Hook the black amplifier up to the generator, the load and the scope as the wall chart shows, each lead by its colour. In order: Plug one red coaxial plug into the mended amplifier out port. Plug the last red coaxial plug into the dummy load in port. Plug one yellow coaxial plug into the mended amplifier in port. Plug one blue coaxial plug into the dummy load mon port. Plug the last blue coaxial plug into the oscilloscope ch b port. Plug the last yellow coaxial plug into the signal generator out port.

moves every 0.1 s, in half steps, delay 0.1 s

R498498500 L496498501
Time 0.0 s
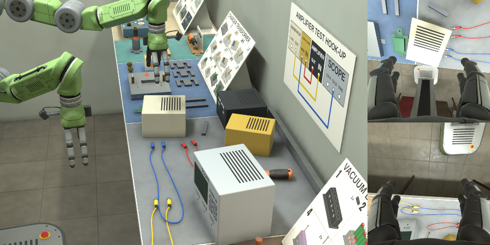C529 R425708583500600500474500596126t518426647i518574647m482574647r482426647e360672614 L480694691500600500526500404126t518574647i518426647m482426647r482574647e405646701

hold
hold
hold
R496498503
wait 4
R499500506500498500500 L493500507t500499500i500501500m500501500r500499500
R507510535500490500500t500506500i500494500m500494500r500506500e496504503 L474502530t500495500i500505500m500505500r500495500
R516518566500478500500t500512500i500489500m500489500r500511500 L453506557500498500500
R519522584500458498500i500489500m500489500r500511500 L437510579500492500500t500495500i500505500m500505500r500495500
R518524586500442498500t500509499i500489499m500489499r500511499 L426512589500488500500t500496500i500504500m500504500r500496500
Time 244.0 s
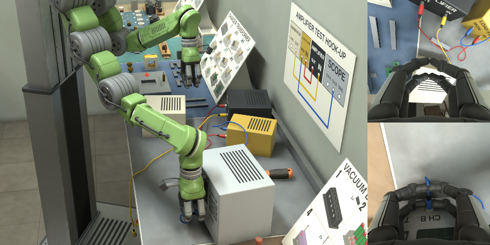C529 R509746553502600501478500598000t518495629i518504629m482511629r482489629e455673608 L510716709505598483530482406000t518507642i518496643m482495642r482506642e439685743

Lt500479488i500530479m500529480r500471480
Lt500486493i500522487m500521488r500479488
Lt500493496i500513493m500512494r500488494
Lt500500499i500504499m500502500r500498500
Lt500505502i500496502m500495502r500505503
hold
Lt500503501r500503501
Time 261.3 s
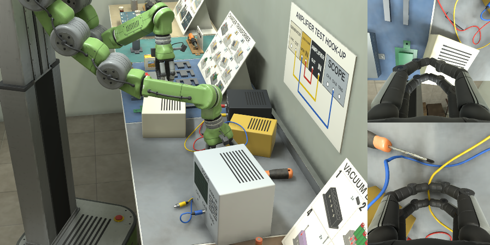C529 R539749627527596495409524466000t518494630i518507631m482507631r482494631e447672643 L486716716505598483530482406000t518506642i518497643m482496642r482505642e415685749

Lt500491495i500516491m500516492r500485492
Lt500497499i500507497m500506498r500494498
Lt500504501i500497502m500497502r500504502
Lt500505501i500496502m500496502r500504502
Lt500504501i500496502r500504502
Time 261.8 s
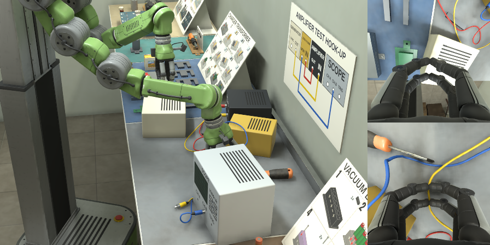C529 R539749627527596495409524466000t518494630i518507631m482507631r482494631e447672643 L486716716505598483530482406000t518510643i518494644m482493644r482508644e415685749

Lt500496498i500506497m500506497r500493497
Lt500482491i500524485m500524485r500475486
Lt500471483i500538471m500537472r500462472
Lt500475485i500534474m500534474r500466474
Lt500482490i500526482m500526483r500474483
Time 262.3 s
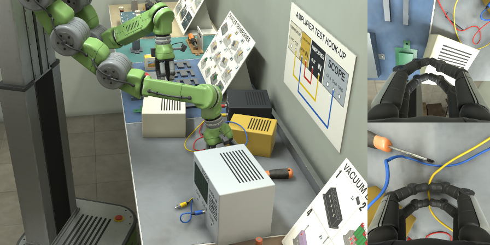C529 R539749627527596495409524466000t518494630i518507631m482507631r482494631e447672643 L486716716505598483530482406000t518506642i518496643m482496642r482505642e415685749

Lt500489494i500518490m500518490r500483490
Lt500496498i500509496m500509496r500492496
Lt500503501i500499501m500499501r500502501
Lt500505501i500496502m500496502r500504502
Lt500504501m500496502r500504502
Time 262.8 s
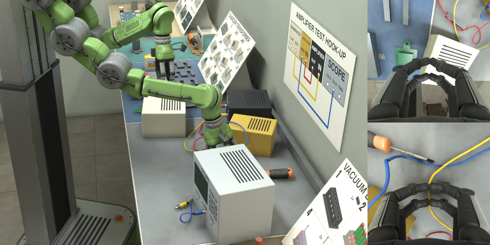C529 R539749627527596495409524466000t518494630i518507631m482507631r482494631e447672643 L486716716505598483530482406000t518509644i518495644m482494644r482508644e415685749

Lt500500499i500501499m500501499r500499499
Lt500485493i500520488m500520488r500480488
Lt500474484i500535473m500535474r500465474
Lt500475484i500533473m500534474r500466474
Lt500483490i500525483m500525483r500474484
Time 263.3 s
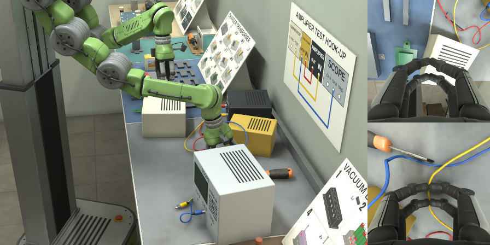C529 R539749627527596495409524466000t518494630i518507631m482507631r482494631e447672643 L486716716505598483530482406000t518506642i518497642m482496642r482505641e415685749

Lt500490494i500517490m500517490r500483491
Lt500496498i500508496m500507496r500492496
Lt500503502i500498502m500498502r500502502
Lt500505502i500495503m500495503r500505503
Lm500496502r500504502
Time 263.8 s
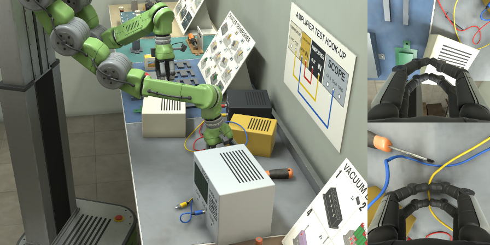C529 R539749627527596495409524466000t518494630i518507631m482507631r482494631e447672643 L486716716505598483530482406000t518509644i518494644m482493644r482508644e415685749

Lt500499499i500502499m500501499r500499499
Lt500484493i500521488m500520488r500479488
Lt500473485i500536474m500535475r500465475
Lt500475484i500534473m500534474r500466474
Lt500482490i500526482m500526483r500475484
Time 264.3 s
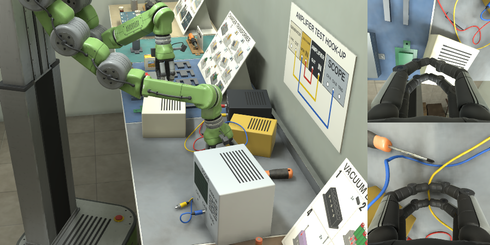C529 R539749627527596495409524466000t518494630i518507631m482507631r482494631e447672643 L486716716505598483530482406000t518506642i518496643m482496642r482505642e415685749

Lt500489494i500518489m500517490r500483491
Lt500496498i500509496m500508497r500492497
Lt500503501i500499501m500498502r500502502
Lt500505501i500496502m500495502r500505502
hold
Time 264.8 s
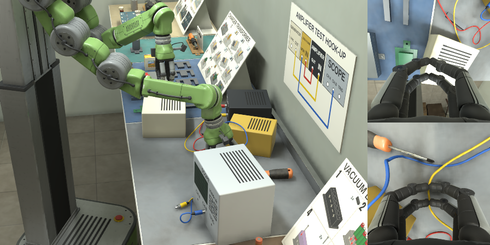C529 R539749627527596495409524466000t518494630i518507631m482508631r482494631e447672643 L486716716505598483530482406000t518509643i518495645m482493644r482508644e415685749

Lt500501500i500499500m500499500r500501500
Lt500487494i500518489m500519490r500481490
Lt500475486i500534475m500534476r500465476
Lt500474484i500535472m500535473r500464473
Lt500482489i500526482m500527482r500474482
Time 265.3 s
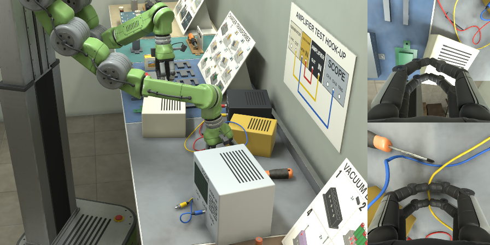C529 R539749627527596495409524466000t518494630i518507631m482508631r482494631e447672643 L486716716505598483530482406000t518506642i518497643m482496642r482505642e415685749

Lt500489494i500518490m500518490r500482490
Lt500496498i500509496m500509496r500492496
Lt500503501i500499501m500499501r500501501
Lt500506501i500495502m500495502r500505502
Lt500505501i500495502
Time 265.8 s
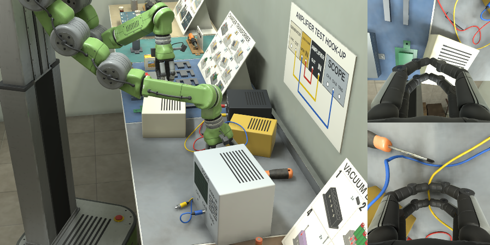C529 R539749627527596495409524466000t518494630i518507631m482508631r482494631e447672643 L486716716505598483530482406000t518509643i518495644m482493643r482508643e415685749

Lt500501500i500498501m500499500r500501500
Lt500486494i500519490m500519490r500481490
Lt500474485i500534475m500534476r500466476
Lt500473483i500536471m500536472r500464473
R497496500500504500500 Lt500481489i500527481m500527481r500473482
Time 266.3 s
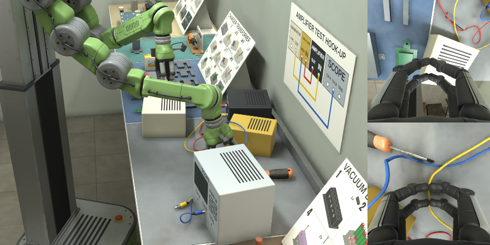C529 R539749627527596495409524466000t518494630i518507631m482508631r482494631e447672643 L486716716505598483530482406000t518506642i518497643m482496642r482505642e415685749

R494486500504518499500 Lt500489494i500519489m500519489r500482490
R492476499509532498500 Lt500495497i500510495m500510495r500491495
R489474499511544498500 Lt500502501i500500501m500500501r500500501
R492478499514554498500 Lt500506502i500495502m500495502r500505502
R493484501516556497500 Li500495502r500504502
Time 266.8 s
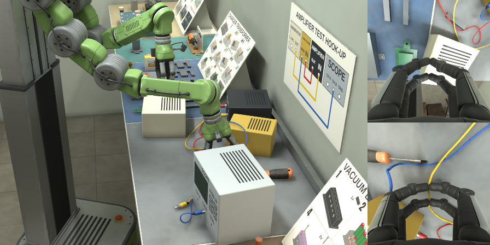C529 R537744627527596495404527499000t518494630i518507631m482508631r482494631e445674643 L486716716505598483530482406000t518509643i518495644m482493643r482507643e415685749

R494482500516556497500 Lt500503501m500497501
R493484501516556497500 Lt500489495i500515492m500516492r500485492
R493486501516556497500 Lt500476487i500532478m500532479r500468479
R494484502516556497500 Lt500471482i500538470m500537471r500463471
R494482502517556498500 Lt500480488i500528480m500528480r500472481
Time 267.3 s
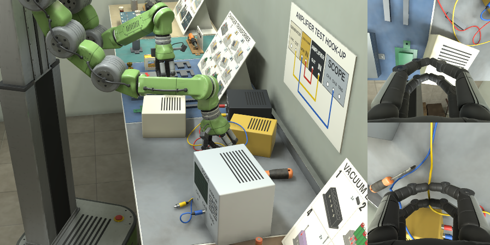C529 R536740627527596495418526552000t518494630i518507631m482508631r482494631e443675644 L486716716505598483530482406000t518506642i518497643m482496642r482505642e415685749

R494484502517556498500 Lt500487493i500520488m500520488r500480489
R494484502514556498500 Lt500494497i500511495m500511495r500489495
R494480505514556498500 Lt500501500i500502500m500501500r500499500
R494478508514552498500 Lt500505502i500496502m500495502r500505502
R495486507509532498500 Li500496502
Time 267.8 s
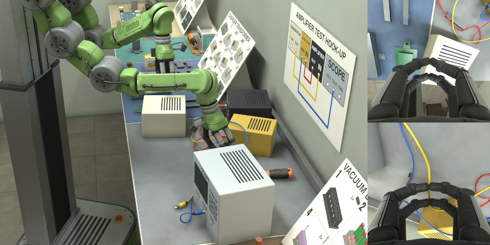C529 R535735628527596495457517589000t518494630i518507631m482508631r482494631e441675644 L486716716505598483530482406000t518509643i518495644m482494643r482507643e415685749

hold
Lt500489495i500515492m500515492r500485492
Lt500476487i500531478m500532479r500468479
Lt500472482i500537470m500538472r500462472
R497498500 Lt500481488i500527480m500528481r500472481
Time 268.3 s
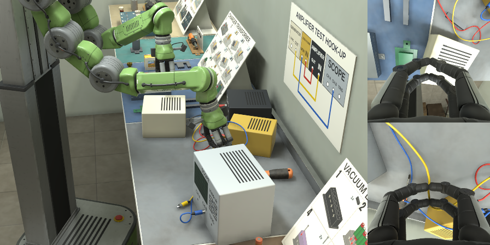C529 R535735629527596495461516591000t518494630i518507631m482507631r482494631e441676644 L486716716505598483530482406000t518506642i518497643m482496642r482505642e415685749

Lt500488493i500519488m500519489r500480489
Lt500495497i500510495m500510496r500489496
Lt500502500i500501500m500501500r500499500
Lt500505501i500495502m500496502r500504502
Lt500505502m500496502
Lt500501500i500499500m500501500r500499500
Lt500486493i500520488m500520488r500480488
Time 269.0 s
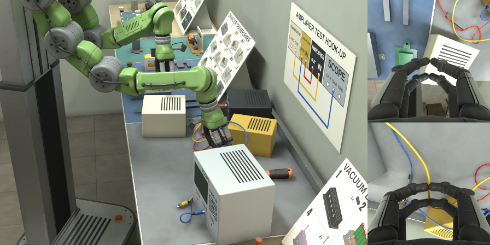C529 R534735629527596495461516591000t518494630i518507631m482507631r482494631e441676644 L486716716505598483530482406003t518512644i518493645m482492644r482509644e415685749

R480498502501500504500 Lt500473484i500535474m500535474r500465475
R457498506502498509500 Lt500474483i500535472m500535471r500464472
R440498507502498511500 Lt500480488i500528480m500529479r500471480
R432498507502498514500 Lt500487492i500520487m500521487r500479487
R429496507503498516500 Lt500494497i500512494m500512494r500488494
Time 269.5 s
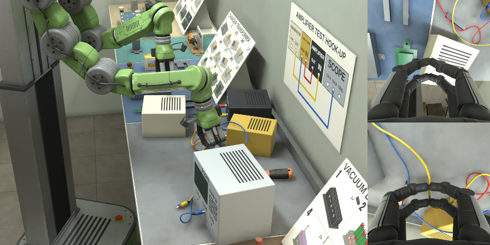C529 R525735630521598497459512590000t518494630i518507631m482507631r482494631e435679645 L486716716505598483530482406000t518506642i518497642m482496642r482505642e415685749

R429496510502496517500 Lt500501500i500502500m500503499r500497499
R428496512502496517500 Lt500506502i500494503m500495502r500505502
R430494514502496517500 Lr500505502
R429492517503496516500
R432488523503496516500 Lt500491497i500512495m500512495r500488495
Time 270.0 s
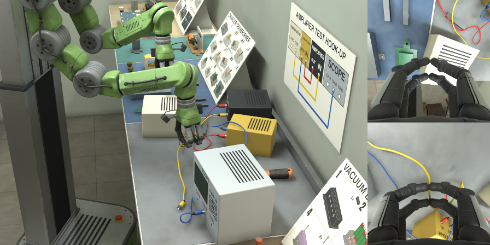C529 R505734633507600499455504589000t518494630i518507631m482507631r482494631e424682647 L486716716505598483530482406004t518512643i518492645m482492644r482509644e415685749

R434484528502494511500 Lt500478489i500530481m500529482r500471482
R437480531501494507500 Lt500470482i500539469m500538471r500461471
R438480536500496503500 Lt500478488i500530478m500530479r500469479
R442482540500496503500 Lt500486492i500522486m500522487r500478487
R448500543500494503500 Lt500493496i500513493m500513493r500487493
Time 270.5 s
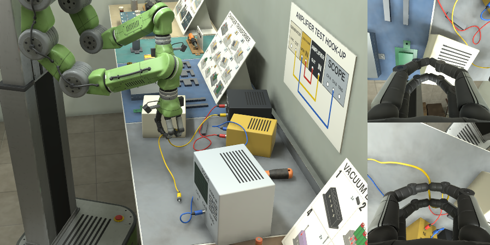C529 R488729641501600500451500587000t518494630i518507631m482507631r482494631e411683650 L486716716505598483530482406000t518506642i518497643m482496642r482505642e415685749

R456522544 Lt500500499i500504499m500504499r500496499
R471546536500496500500 Lt500505501i500495502m500496502r500504502
R490560528 Lm500496502r500504502
R500562518 Lt500503501
R505558514 Lt500492497i500512494m500512494r500488494
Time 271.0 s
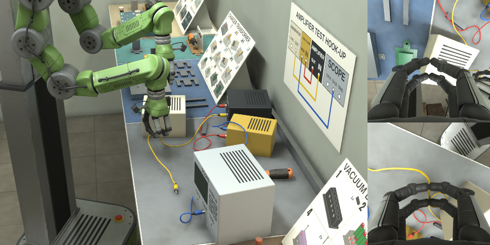C529 R481739651500600500448500585000t518494630i518507631m482507631r482494631e404687652 L486716716505598483530482406002t518511643i518493645m482492644r482509644e415685749

R505550512502498499500 Lt500479489i500529481m500529481r500471481
R502540509 Lt500471483i500538470m500537471r500463471
R500524506 Lt500478487i500530478m500530478r500470478
Lt500485492i500522486m500521486r500479487
Lt500492496i500513493m500512493r500487494
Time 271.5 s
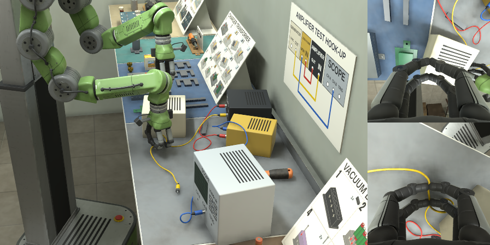C529 R482750653500600500447500585000t518494630i518507631m482507631r482494631e405688652 L486716716505598483530482406000t518506642i518497643m482496642r482505642e415685749

R499498498 Lt500499499i500504499m500503499r500497499
Lt500505502i500496503m500495503r500505503
Li500496502m500496502r500505502
hold
Lt500492496i500512493m500512494r500488494
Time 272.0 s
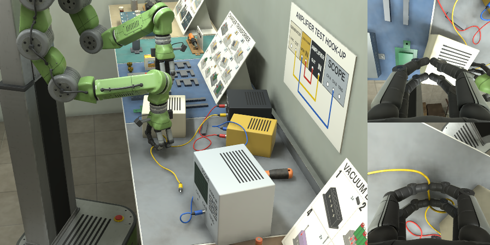C529 R482750653500600500447500585000t518494630i518507631m482507631r482494631e405688652 L486716716505598483530482406001t518510644i518493645m482492644r482509644e415685749

Lt500479488i500529480m500529481r500471481
Lt500471482i500538470m500538471r500461471
Lt500477486i500531477m500531477r500469478
Lt500485492i500523486m500523486r500477487
Lt500492495i500514492m500514492r500486493
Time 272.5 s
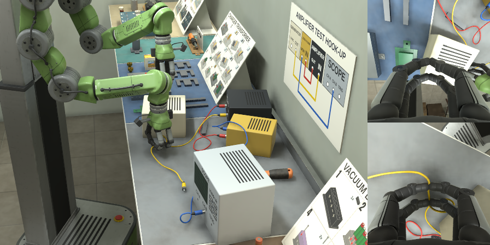C529 R482750653500600500447500585000t518494630i518507631m482507631r482494631e405688652 L486716716505598483530482406000t518506642i518497643m482496642r482505642e415685749

Lt500499499i500505498m500505498r500496498
Lt500505501i500496502m500496502r500504502
Lt500504501m500496502r500504502
Lt500503501i500496502
Lt500491496i500511494m500512494r500488494
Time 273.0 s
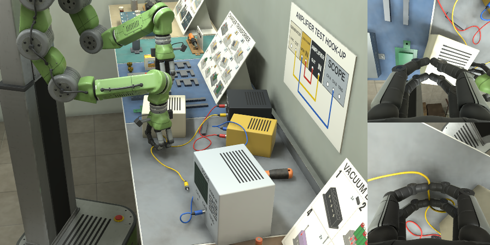C529 R482750653500600500447500585000t518494630i518507631m482507631r482494631e405688652 L486716716505598483530482406001t518511644i518493645m482492644r482509644e415685749

Lt500479489i500529481m500529482r500471482
Lt500471482i500538470m500537471r500463471
Lt500478487i500530478m500530478r500470478
Lt500485492i500522486m500521486r500478486
Lt500493496i500514493m500512493r500487493
